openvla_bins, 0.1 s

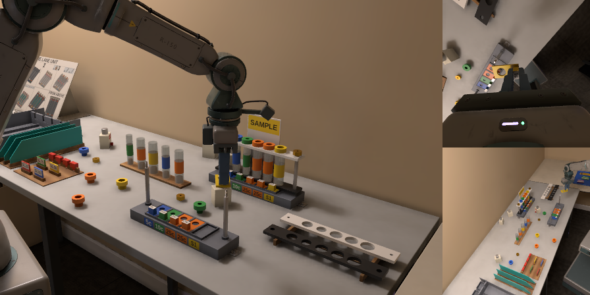R 5 62 919, -1 94 34, 4 34 -94, 11. Base. Camera 582, 2 -94 -33

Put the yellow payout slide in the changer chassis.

120 125 137 127 154 137 14 128 128 128
